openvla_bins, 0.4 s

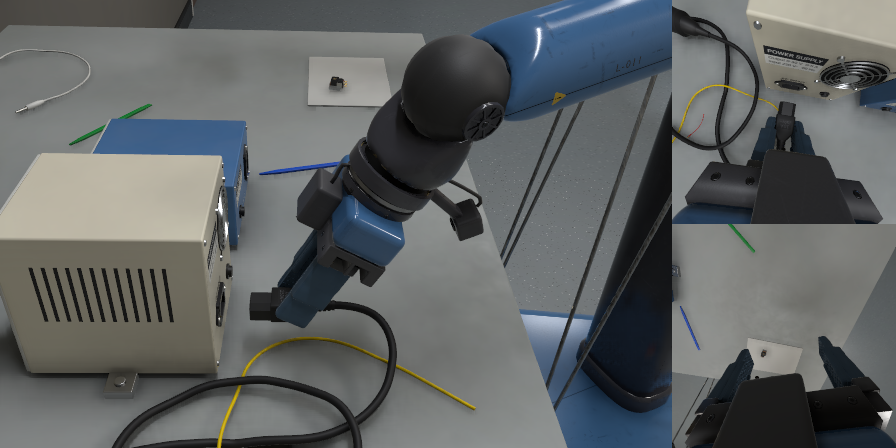R -139 -407 963, -3 81 58, -42 -54 73, 94. L -33 62 578, -52 70 49, -3 -59 81, 25. Camera 449, 3 -81 -58

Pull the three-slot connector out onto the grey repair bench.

126 128 128 128 128 128 255 123 129 142 128 128 128 0
